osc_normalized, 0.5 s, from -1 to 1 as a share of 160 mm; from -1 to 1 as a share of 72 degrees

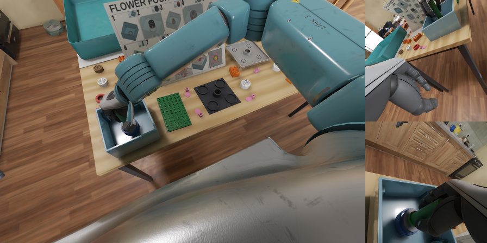R 422 53 85, 0 -1 -100, 67 74 -1, 17, tips 15 31 124, 24 63 125, 7 62 125. L 381 419 82, 0 0 -100, -64 77 0, 10, tips 15 -29 124, 15 -64 126, 7 -43 74. Base. Camera 147 -26 489, 42 -19 -89, -41 -91 0

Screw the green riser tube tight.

[0.005, 0.002, -0.001, 0.008, -0.001, -0.616, 0.96, 0.011, 0.004, -0.001, 0.000, 0.000, 0.000, 0.000, 0.000, 0.000, 0.000, 0.000, 0.000, 0.000, 0.000, 0.000, 0.78, 0.000, 0.000, 0.000, 0.000, 0.000, 0.000, 0.000, 0.000, 0.000, 0.000, 0.000, 0.000]
